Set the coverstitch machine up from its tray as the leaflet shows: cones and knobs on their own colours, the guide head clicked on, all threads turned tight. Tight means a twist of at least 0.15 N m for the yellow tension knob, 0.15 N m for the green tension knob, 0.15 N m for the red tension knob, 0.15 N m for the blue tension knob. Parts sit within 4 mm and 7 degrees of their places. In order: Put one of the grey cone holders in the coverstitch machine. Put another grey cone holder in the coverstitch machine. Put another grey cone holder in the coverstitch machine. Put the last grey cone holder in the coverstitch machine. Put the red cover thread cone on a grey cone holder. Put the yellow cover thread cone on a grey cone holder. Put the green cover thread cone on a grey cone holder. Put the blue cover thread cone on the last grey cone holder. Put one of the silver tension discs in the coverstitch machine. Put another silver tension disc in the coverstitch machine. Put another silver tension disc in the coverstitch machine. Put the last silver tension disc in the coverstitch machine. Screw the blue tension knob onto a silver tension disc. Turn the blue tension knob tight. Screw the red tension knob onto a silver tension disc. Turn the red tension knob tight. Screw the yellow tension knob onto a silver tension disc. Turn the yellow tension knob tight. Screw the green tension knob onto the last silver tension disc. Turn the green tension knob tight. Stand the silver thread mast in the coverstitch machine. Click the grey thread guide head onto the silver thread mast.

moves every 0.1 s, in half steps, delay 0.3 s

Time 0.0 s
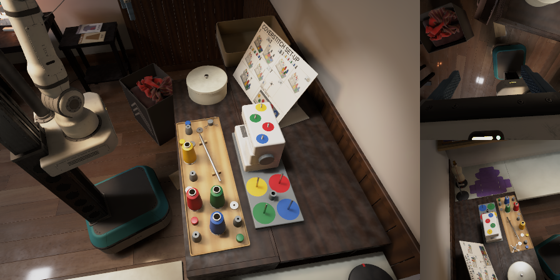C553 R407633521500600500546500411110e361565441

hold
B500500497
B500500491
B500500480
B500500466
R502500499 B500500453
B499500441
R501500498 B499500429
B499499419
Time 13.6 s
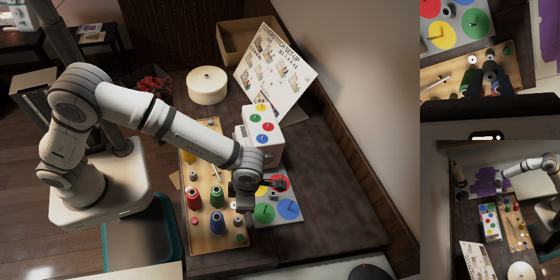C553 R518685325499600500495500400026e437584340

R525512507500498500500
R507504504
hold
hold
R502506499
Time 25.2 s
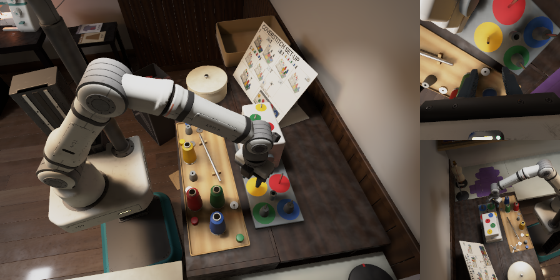C553 R522690348500600500574500433042e442587349

R401508540500494500500
R401506540501494502500
R403510539501494502500
R405518539501494502500
R417534535501494502500
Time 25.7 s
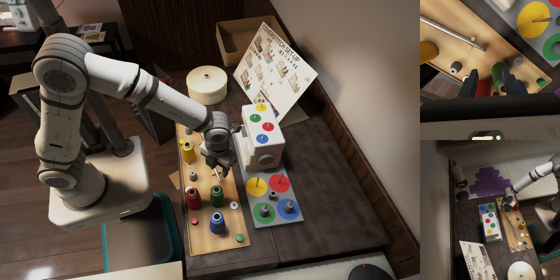C553 R495692359501600500578499438042e425576354

R435554528
R457566517500498500500
R479562508
R494542502
R500520500
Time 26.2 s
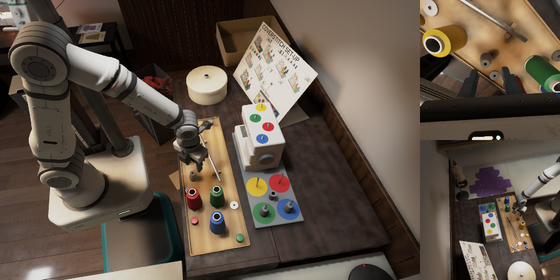C553 R474702369500600500581500442042e415571358

hold
hold
hold
R500510500
R499522498
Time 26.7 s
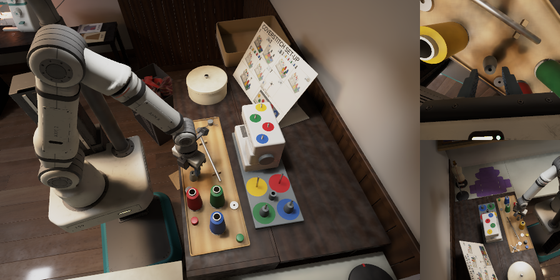C553 R472709369500600500581500442042e421574360

R499528498
R500528500
R500522500
R500514500
hold
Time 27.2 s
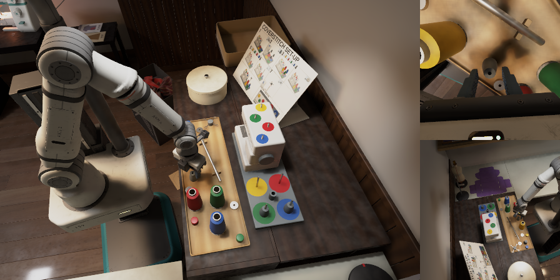C553 R472714369500600500581500442042e424576360

hold
hold
R500500500500500500460
R500500500500500500460
R500500500500500500460
hold
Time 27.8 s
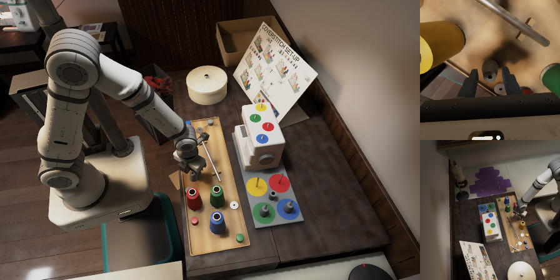C553 R472716369500600500581500442042e427577361

hold
hold
R502486499
R504462499
R518442497500498500500
